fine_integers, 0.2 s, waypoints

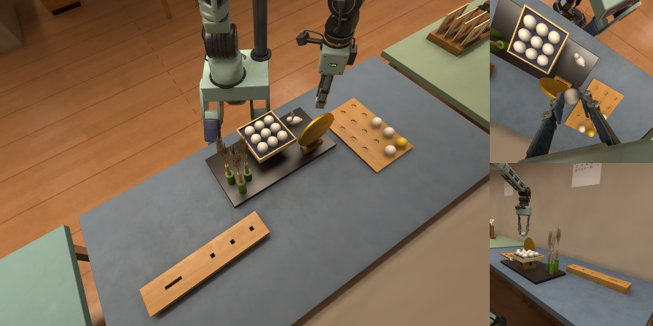R 282 314 228, 0 1 -100, -98 19 0, 35. Base. Camera 793 139 772, -47 -8 -88, -2 100 -8
28177,31359,22812,-19909,24201,43,3461,0,0,0

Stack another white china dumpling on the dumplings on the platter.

29561,26457,21812,-19907,24415,-50,2989,-11,21,0
